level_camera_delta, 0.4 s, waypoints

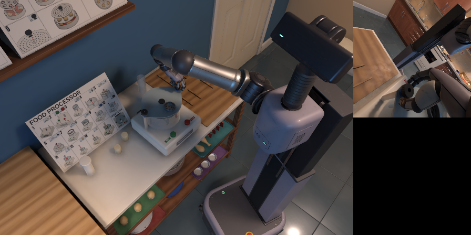R 7 1040 983, 0 100 0, 83 0 -55, 35, tips 12 15 104, 20 63 105, 5 63 105, -8 34 55. Base. Camera 1257, 0 80 61, 100 0 0

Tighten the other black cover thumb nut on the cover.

R500500500500509500481t500512500i500488500m500488500r500500500 B500500500
